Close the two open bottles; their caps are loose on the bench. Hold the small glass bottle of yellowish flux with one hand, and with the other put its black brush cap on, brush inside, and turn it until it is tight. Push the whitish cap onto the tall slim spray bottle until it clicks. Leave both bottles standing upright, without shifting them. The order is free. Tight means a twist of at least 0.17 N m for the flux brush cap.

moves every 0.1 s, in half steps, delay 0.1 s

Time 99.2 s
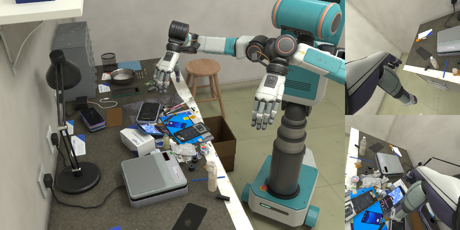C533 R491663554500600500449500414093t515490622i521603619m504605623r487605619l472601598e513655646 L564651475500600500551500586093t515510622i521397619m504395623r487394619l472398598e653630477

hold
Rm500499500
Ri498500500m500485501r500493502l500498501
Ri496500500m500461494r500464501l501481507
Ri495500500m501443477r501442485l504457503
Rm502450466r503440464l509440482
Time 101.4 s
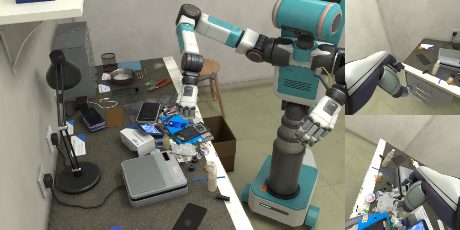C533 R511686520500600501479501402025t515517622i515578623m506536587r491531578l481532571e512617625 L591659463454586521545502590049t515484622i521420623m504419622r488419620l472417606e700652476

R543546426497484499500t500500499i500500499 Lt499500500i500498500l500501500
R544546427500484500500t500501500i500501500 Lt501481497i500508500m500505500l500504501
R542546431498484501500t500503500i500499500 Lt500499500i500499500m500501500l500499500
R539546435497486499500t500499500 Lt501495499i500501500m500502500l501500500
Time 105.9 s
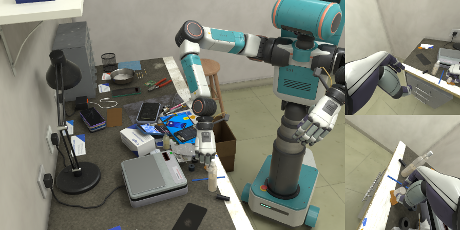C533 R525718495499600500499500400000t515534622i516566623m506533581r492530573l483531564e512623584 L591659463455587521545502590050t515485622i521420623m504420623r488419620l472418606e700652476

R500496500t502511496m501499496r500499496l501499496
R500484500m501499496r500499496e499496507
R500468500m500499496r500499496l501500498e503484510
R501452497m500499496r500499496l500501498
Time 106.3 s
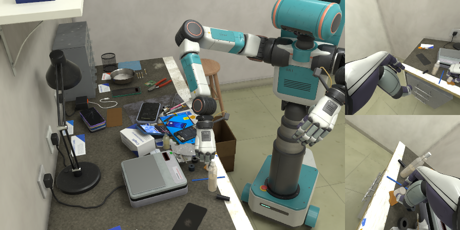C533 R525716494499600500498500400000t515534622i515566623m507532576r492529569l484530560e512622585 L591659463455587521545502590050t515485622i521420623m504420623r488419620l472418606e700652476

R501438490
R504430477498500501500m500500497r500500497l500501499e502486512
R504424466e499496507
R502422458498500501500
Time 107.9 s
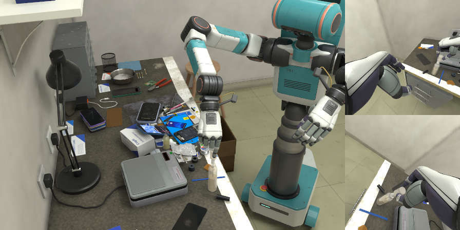C533 R526682471496600496499496400000t516534622i515566623m507533570r492529564l483531557e517616576 L591659463455587521545502590050t515485622i521420623m504420623r488419620l472418606e700652476

R499522498502500499500
R502528499
R502530499
R501528502
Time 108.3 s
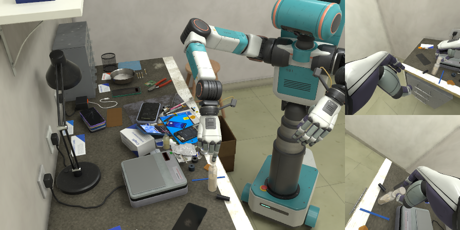C533 R526687470497600497499497400000t516534622i515566623m507533570r492529564l483531557e517618575 L591659463455587521545502590050t515485622i521420623m504420623r488419620l472418606e700652476

R501522502t501508497i501492498
R501514502t500503499i500497499r500500499l501500500
R501512502502500499500t500499500i500499500r500500501l501500500
Rt500498501i500499500r499500500l500500501
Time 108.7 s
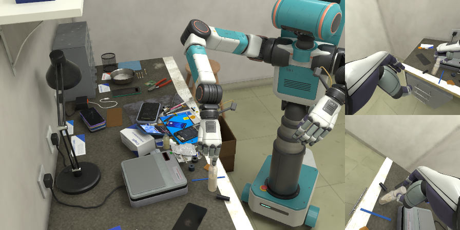C533 R526690470497600496499496400000t515535621i515568623m507533570r492529564l483531556e517619574 L591659463455587521545502590050t515485622i521420623m504420623r488419620l472418606e700652476

Rt500498501i500499500r500500499l500500501
Rt500499500i500501500r500500499
Rt501497500i500503500
Rt500492500i500506500m500500504r500500503l500500503
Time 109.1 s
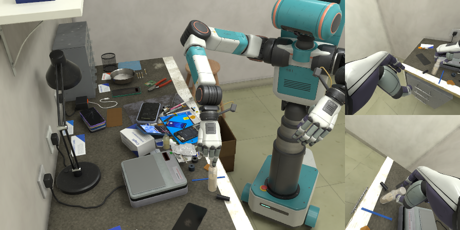C533 R526691471497600497499497400004t515532622i515568623m507533570r492529565l483531557e517619574 L591659463455587521545502590050t515485622i521420623m504420623r488419620l472418606e700652476

Rt500491500m500501505r499501507l500500505
R501498502i500503500m499502511r499501505l500501510
Rm500501506r500500503l500501506 L501498502
R500500500r500501503
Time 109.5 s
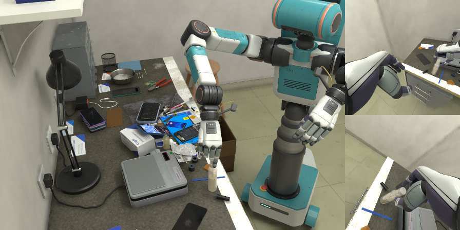C533 R526691471497600497499497400015t515523622i515573623m507534578r492530571l483531564e517619574 L591659463455587521544502590050t515485622i521420623m504420623r488419620l472418606e700652476

R500498500t500499500m500501503r500501503l500501502 L497500499
Rm499502504r500501503l500501502
Rm499501503r500501503l500501502
R501500502i500499500m500501503r499501503l500501502
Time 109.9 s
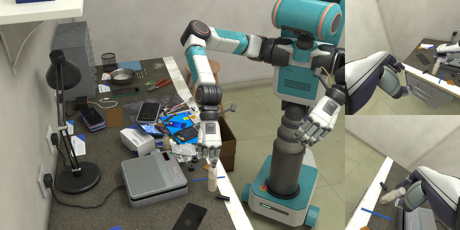C533 R526691470497600497499497400017t515522622i515574623m506535583r492531575l482532566e517619574 L591659463455587521545502589050t515485622i521420623m504420623r488419620l472418606e700652476

Rm500501503l500500504
Rr500500501
Rm500501502
R500494500
R500474500m500500501
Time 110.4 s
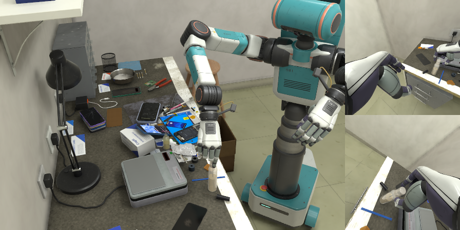C533 R526691471497600497499497400017t515522622i515573623m506537586r491531578l482532570e517619574 L591659463455587521545502589050t515485622i521420623m504420623r488419620l472418606e700652476

R502456499502500499500t500501500i500496500
R502464499504500495500t500505500i500493499
R501482497504500495500i500493499
Rt500504500i500495499
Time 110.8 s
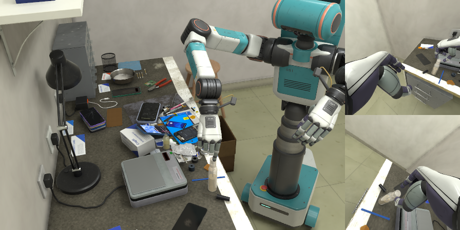C533 R526685470499600499499499400012t515525622i515567623m506537587r492531578l482532570e517618574 L591659463455587521545502590050t515485622i521420623m504420623r488419620l472418606e700652476

R502498499t500504500i500500501
Rt500504500
Rt500504500i500500501
Rt500504500i500497499
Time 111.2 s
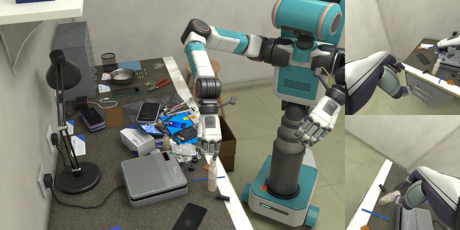C533 R526684470500600500499500400007t515530622i515566623m506536587r492531578l482532570e518618574 L591659463455587521545502590050t515485622i521420623m504420623r488419620l472418606e700652476

Rt500504500i501495499
Rt500504500i500498500
Rt500504500i500502500
Rt500504500
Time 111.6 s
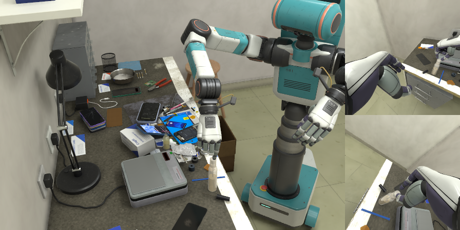C533 R526684470500600500499500400000t515535622i516563622m506536587r492531578l482532570e518618574 L591659463455587521545502590050t515485622i521420623m504420623r488419620l472418606e700652476

Rt500503500i500498500
Rt500504500i501496499
Rt500504500i501495499
hold
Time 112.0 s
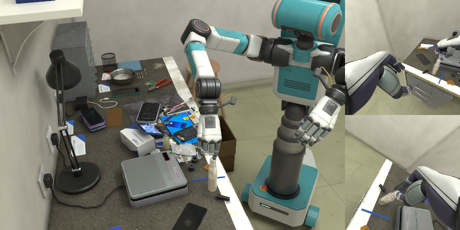C533 R526684470500600500499500400000t516539622i516561622m506537587r492531578l482532570e518618574 L591659463455587521545502590050t515485622i521420623m504420623r488419620l472418606e700652476

Rt499504500i499504501
Rt499504500
Ri499503501
Ri500497499
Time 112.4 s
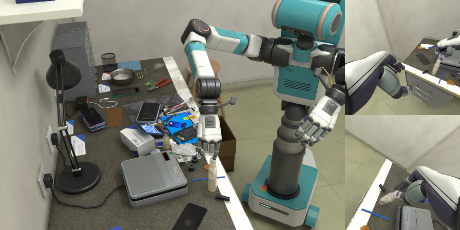C533 R526684470500600500499499400000t515540623i516564622m506537587r492531578l482532570e518618574 L591659463455587521545502590050t515485622i521420623m504420623r488419620l472418606e700652476

Ri501496499
Ri500499500
Ri499504501
Ri499503501
Ri500499500
Ri501496499
Ri501495499
hold
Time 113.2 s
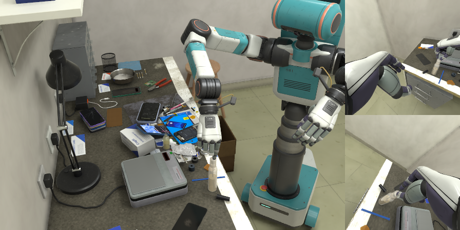C533 R526684470500600500499499400000t515540623i516560622m506537587r492531578l482532570e518618574 L591659463455587521545502590050t515485622i521420623m504420623r488419620l472418606e700652476

Ri499504501
hold
Ri499503501
Ri501497500
Ri501496499
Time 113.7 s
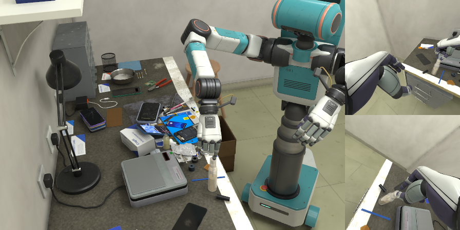C533 R526684470500600500499499400000t515540623i516563622m506537587r492531578l482532570e518618574 L591659463455587521545502590050t515485622i521420623m504420623r488419620l472418606e700652476

Ri501495499
R500500500
R500502500i499504501
R500506500i499504501
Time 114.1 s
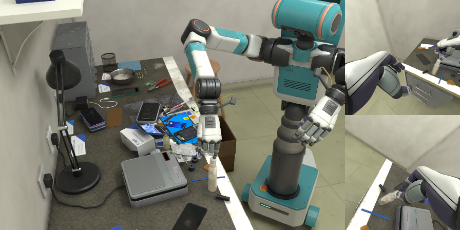C533 R526685470500600499499499400000t515540623i517558621m506537587r492531578l482532570e518618574 L591659463455587521545502590050t515485622i521420623m504420623r488419620l472418606e700652476

R501506502i500499500
R501506502
Ri501496499
Ri501496499
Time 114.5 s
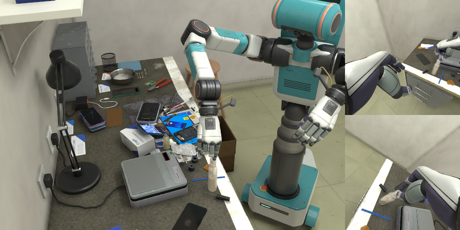C533 R526686470500600499499499400000t515540623i516558622m506537587r492531578l482532570e517619574 L591659463455587521545502590050t515485622i521420623m504420623r488419620l472418606e700652476

Ri500497499
Ri500499500
hold
R500504500
R500508500i500497499
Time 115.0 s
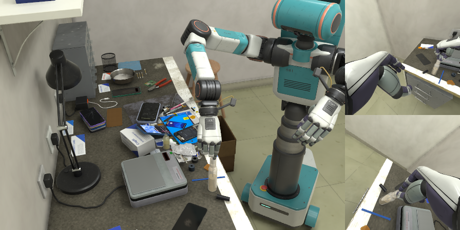C533 R526686470500600499499499400000t515540623i517556621m506537587r492531578l482532570e517619574 L591659463455587521545502590050t515485622i521420623m504420623r488419620l472418606e700652476

R498512501t500507497i500496499m500498498r500500498l501500500
R498516501502500499500t500507497m500498496r500499496l501499497
R498518501m500498496l501499496
R498520501m500498496r500499496
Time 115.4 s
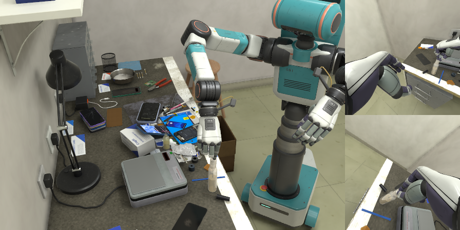C533 R526687470500600499499499400000t516543622i517554621m506537586r492531576l482532568e517619573 L591659463455587521545502590050t515485622i521420623m504420623r488419620l472418606e700652476

R498522501m500498496r500499496l501500497
R497524504m500498496r500499496
Rm501498496r500499496
Rt499504499r500500497
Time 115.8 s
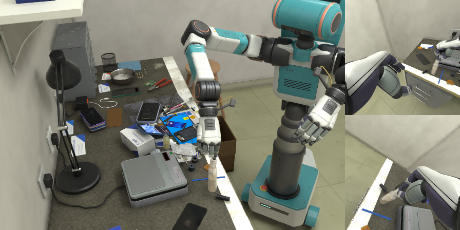C533 R526687470500600499499499400000t516544621i517555621m506536583r492530572l483531564e517619573 L591659464455587521545502589050t515485622i521420623m504420623r488419620l472418606e700652476

R499524498m501498497
Rt499503499i501498499m500498497
hold
Rm500498497
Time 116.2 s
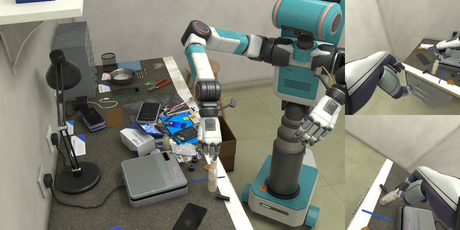C533 R526687469500600499499499400000t517544621i517555621m506536582r492530571l483531563e517619573 L591659463455587521544502590050t515485622i521420623m504420623r488419620l472418606e700652476

R496522505 L496500500
hold
R497516502m500498497
R497510502i500497499 L499500498
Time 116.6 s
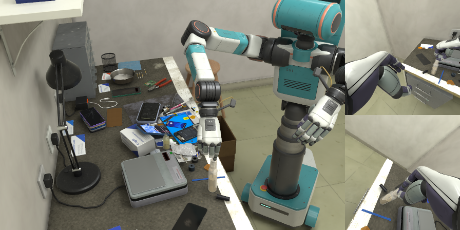C533 R526687470500600499499499400000t517544620i517556621m506535581r492530571l483531563e517619573 L591659463455587521544502590050t515485622i521420623m504420623r488419620l472418606e700652476

R498506501t499502500
R498502501
R498500501
R498496501
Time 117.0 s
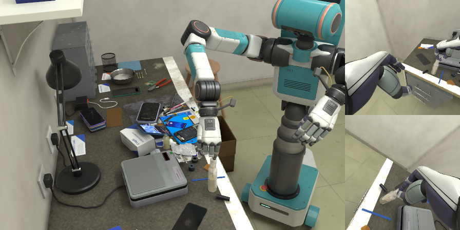C533 R526686470500600500499500400000t516543621i517555620m506535581r492530571l483531563e517619573 L591659463455587521545502590050t515485622i521420623m504420623r488419620l472418606e700652476

R500490500
R500482500
R501470502t499498501i498514503m500502506r499502507l499501507
R501466502t499500500i498511502
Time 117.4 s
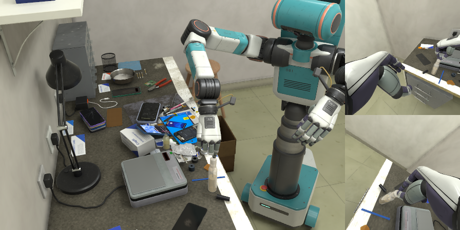C533 R526684470500600500499500400000t516542622i517555620m506535581r492530571l483531564e517618574 L591659463455587521545502590050t515485622i521420623m504420623r488419620l472418606e700652476

R500476500t499501500i499507501
Rr500500501
Ri500501501
R501500502i499502501
